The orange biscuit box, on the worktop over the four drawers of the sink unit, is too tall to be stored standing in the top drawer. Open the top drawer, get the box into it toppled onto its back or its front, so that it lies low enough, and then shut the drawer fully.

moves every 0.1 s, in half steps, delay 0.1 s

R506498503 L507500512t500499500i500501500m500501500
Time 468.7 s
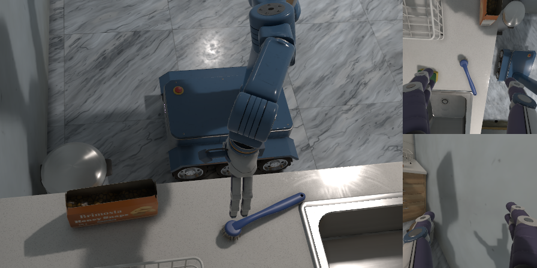C558 R412740606438522424423463552126t500425646i512574647m488574647e511675674 L539730361500600501486499599126t500575645i512426647m488426647e565693435

L500500512497500495500t500488500i500512500m500512500
R504498511 L487506518495498487500i500512500m500512500
L469514526493496479500t500489500i500511500m500511500
L455522530491494471500t500493499i500511499m500511499
L444530536487496468500t500494500i500511500m500511500
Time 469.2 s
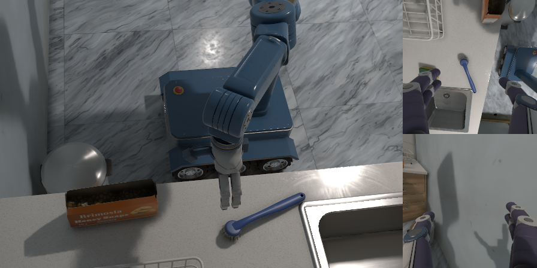C558 R412740607438522425423463552126t500425646i512574647m488574647e511675675 L532733363516599496484506598102t500561646i512441647m488441647e563692436

R504498507 L436534542483496469500t500494500i500511500m500511500
L433536549477498471500t500494500i500512500m500512500
L431538557475500475500t500493500i500512500m500512500
L431540561471502482500t500492500i500512500m500512500
L430544564469504485500t500491500i500512500m500512500
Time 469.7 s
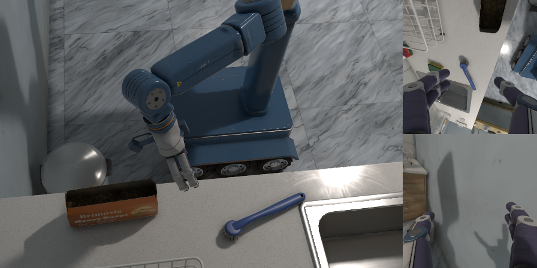C558 R411740607438522425423463552126t500425646i512574647m488574647e512675675 L511742374541588475488532594075t500551646i512459647m488459647e556687439

L432550567468504488500t500491500i500512500m500512500
L438554569468504492500t500491500i500512500m500512500
L446558567468504500500t500491500i500511500m500511500
L447564566468504504500t500489500i500505500m500505500
L452572558472504507500t500488500i500504500m500504500
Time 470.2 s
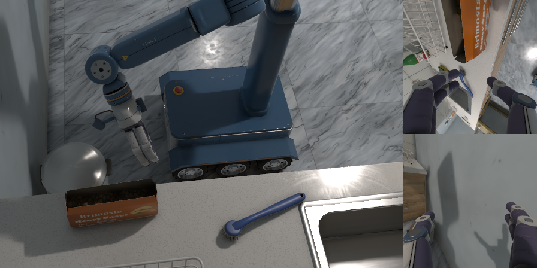C558 R411740607438522425423463552126t500425646i512574647m488574647e512675675 L491757391543573447494561579045t500537646i512475647m488475647e541680446

L455580550473504508500t500488500
L459588541475504509500t500496499i500505499m500505499
L463594532480506509500t500486495i500513496m500513496
L466598521485506510500t500494499i500503499m500503499
L469596510490506510500t500488497i500506498m500506498
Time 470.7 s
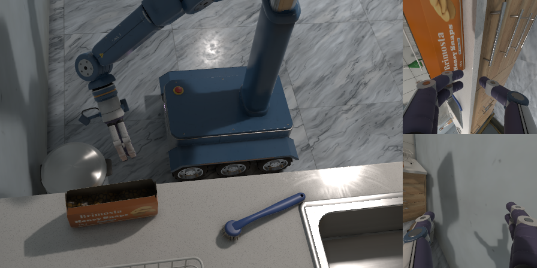C558 R411740607438522425423463552126t500425646i512574647m488574647e512675675 L478782401536563431492576564019t500521643i512484644m488484644e518687457

L475594500493506508500t500504502i500493502m500493502
L478592489495506507500t500505502
L484576484498506505500
L491552484500506504500
L499526489
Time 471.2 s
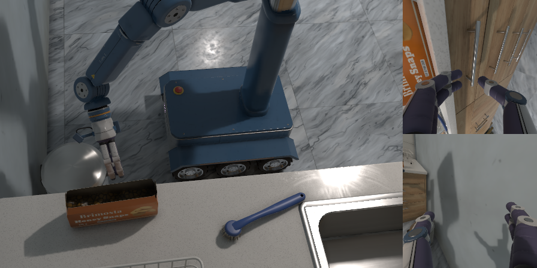C558 R411740607438523425423463552126t500425646i512574647m488574647e512675675 L471805399529562427491578562029t500524645i512478646m488478646e505704462

L504506495
hold
hold
hold
L509496500500500500500
L510498494t500499500
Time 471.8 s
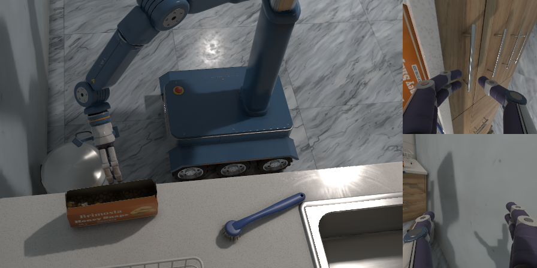C558 R411740607438522425423463552126t500425646i512574647m488574647e512675675 L470806398528562427491578562029t500524645i512477646m488477646e505705462

L513508479500500500500t500495498i500504499m500504499
L515520462t500499500i500501500m500501500
L517530449500502500500t500494498i500505499m500505499
L517532447t500501501i500500501m500500501
L517528456t500496499i500504499m500504499
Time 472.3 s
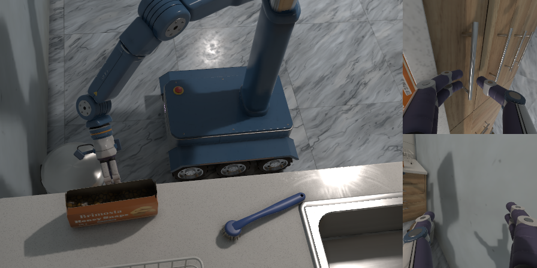C558 R411740607438522425423463552126t500425646i512574647m488574647e512675675 L472813388527563427492577563022t500520644i512481646m488481646e506714459

L515520469500500500500t500498502i500504501m500504501
L513514474t500497501i500503501
L516510475t500497501i500502501m500503501
L517506481t500495500i500504500m500505500
L514498492t500499500i500505500m500505500
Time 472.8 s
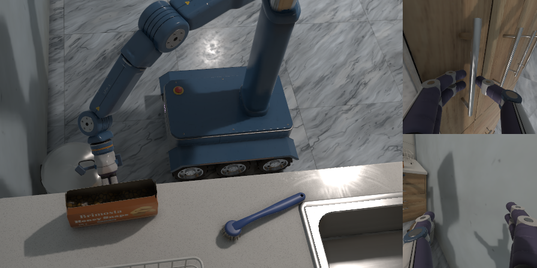C558 R411740607438522425423463552126t500425646i512574647m488574647e512675675 L473819382527563427492577563013t500517646i512487647m488486647e506722458

Li500505500m500505500
Li500505500m500505500
Li500505500m500505500
Lt500498499i500502500m500503500
Lt500488496i500506497m500506497
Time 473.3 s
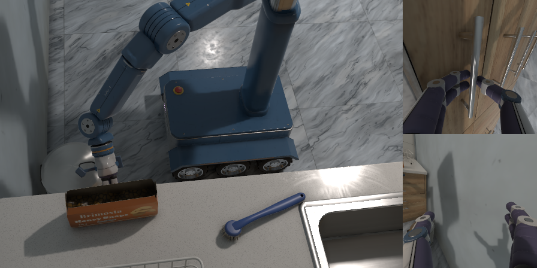C558 R411740607438522425423463552126t500425646i512574647m488574647e512675675 L473819382527563427492577564007t500518646i512494647m488493647e506722458

Lt500477489i500514492m500514492
Lt500468481i500521487m500522487
Lt500468480i500520488m500523486
L509484509m500523486
L506478524t500473483i500516490m500519488
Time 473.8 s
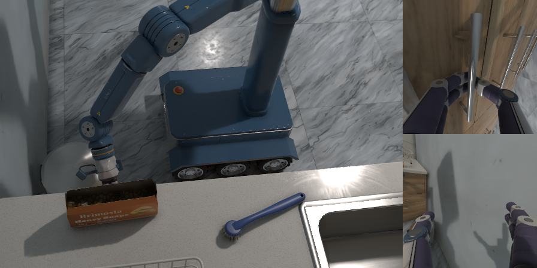C558 R411740606438523425423463552126t500425646i512574647m488574647e512676675 L473821381527563428492576564000t500508642i512502642m488500644e506722458

L503476542
L500476557m500519488
L498476574i500517490m500521488
L494476592501500502500
L495478601503500501500t500474483
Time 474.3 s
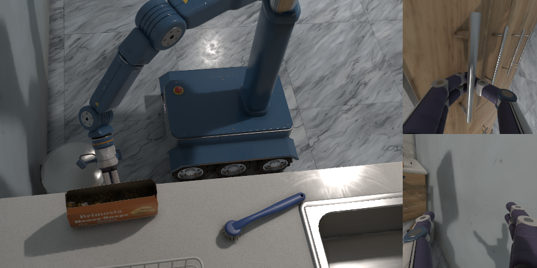C558 R411740606438523425423463552126t500425646i512574647m488574647e512675675 L471821394527564428492576565000t500507642i512503642m488500644e503717462

L493478607504498503500i500517490
L492480610505498502500
L492480610
L492482610504500500500
L492482610505500502500m500520487
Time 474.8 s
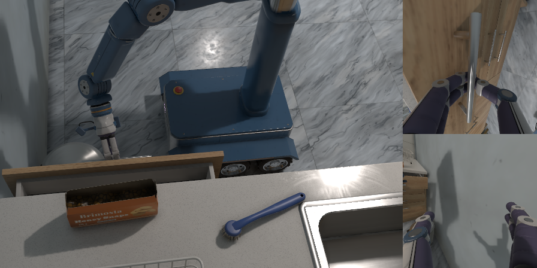C558 R411740606438523425423463552126t500425646i512574647m488574647e512675675 L468821421526567431492573568000t500507643i512503643m488500644e496709475

L492482610505498502500t500473482
L492482610505498502500
L492484610
L492484610504500503500
L494484609505500502500
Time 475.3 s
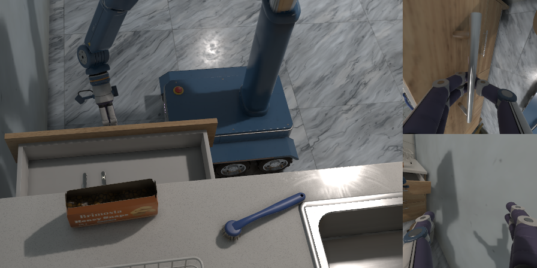C558 R411740606438523425423463552126t500425646i512574647m488574647e512675675 L464821449525570433491570571000t500508643i512503643m488501644e490706495

L496484603505498502500
L495486594505498502500
L500486573505500502500
L502484549
L506486527
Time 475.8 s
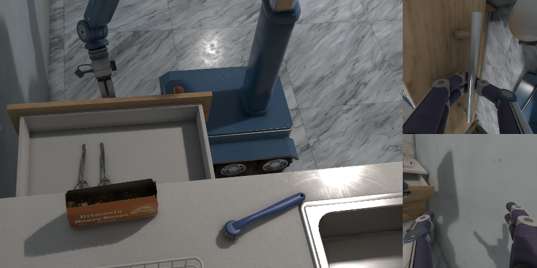C558 R411740607438523425423464552126t500425646i512574647m488574647e512675675 L461821470525572436491568573000t500508643i512503642m488501644e488705511

hold
hold
hold
L509484504t500480489i500512493m500514492
L508482507t500494497i500504498m500504498
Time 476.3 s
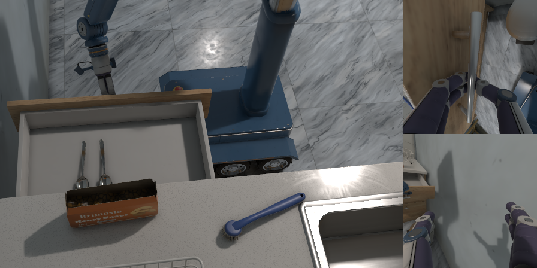C558 R411740606438523425423463552126t500425646i512574647m488574647e512675675 L461821471525573436491568573000t500508643i512503642m488501644e488705512

Lt500501500i500499500m500499500
Lt500502500i500497500m500497500
L507486505t500503499i500493500m500494500
L506488506t500511499i500479501m500481500
L502480515t500512499i500476502m500478500
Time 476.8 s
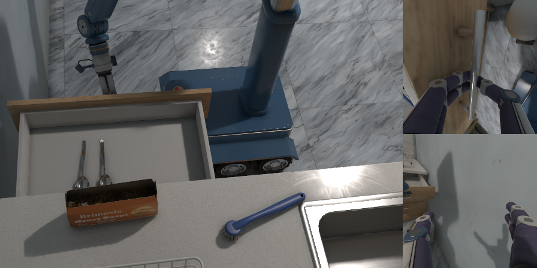C558 R412740607438522425423463552126t500425646i512574647m488574647e512675675 L462819472525573436491568573008t500518645i512494644m488492645e489703513

L499466528t500512500m500485501
L496452534t500505501i500493502m500494501
L490436535501500502500t500497501i500500501m500500501
L480418518501500506500t500494501
L476406493500500509500
